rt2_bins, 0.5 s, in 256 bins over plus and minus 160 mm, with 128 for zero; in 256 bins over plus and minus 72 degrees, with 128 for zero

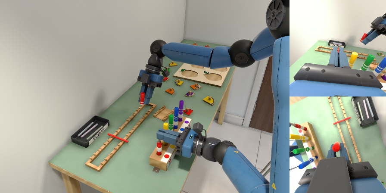R 593 151 148, -11 45 -88, 97 23 0, 17. L 397 230 140, 91 42 -4, 42 -91 -1, 7. Base. Camera -61 659 707, 66 -52 -54, -62 -78 -1

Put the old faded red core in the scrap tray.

0 128 128 128 128 128 128 255 140 135 194 122 126 136 243 128 128 128
